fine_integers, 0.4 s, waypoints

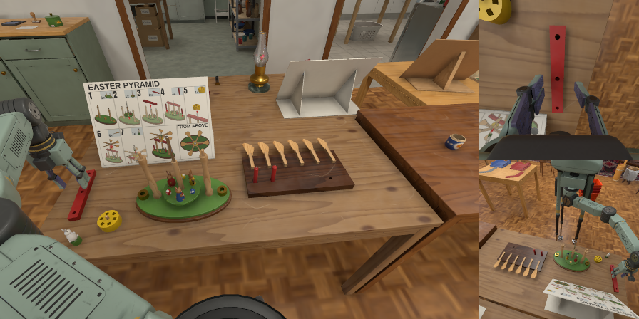R 731 467 67, 0 0 -100, -11 99 0, 54. Base. Camera 238 -8 591, 72 -7 -69, -10 -99 0
73133,46696,6696,-1793,31354,-59,5437,0,0,0

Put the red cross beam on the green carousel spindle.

73136,46646,6397,-1798,31334,14,5438,2,1,0
